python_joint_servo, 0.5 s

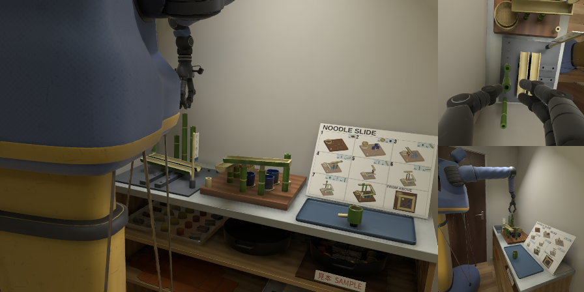R joints 106 7 -119 78 -70 22 -10, 855 30 1104, -5 -5 -100, -98 18 5, 30, tips 0 -27 177, 15 25 178, -15 25 178. Torso joints 869. Base. Camera -751 -500 1341, 94 22 -24, 23 -97 3
arm.servo_j([1.842, 0.130, -2.083, 1.362, -1.225, 0.389, -0.179])
arm.gripper.move(0.030)
arm.move_thumb(0.000, -0.027, 0.177)
arm.move_index(0.015, 0.025, 0.178)
arm.move_middle(-0.015, 0.025, 0.178)
torso.move(0.869)
base.move(0.000, 0.000, 0.000)

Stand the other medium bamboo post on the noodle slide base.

arm.servo_j([1.744, 0.016, -2.126, 1.202, -1.177, 0.370, -0.297])
arm.move_middle(-0.015, 0.024, 0.177)
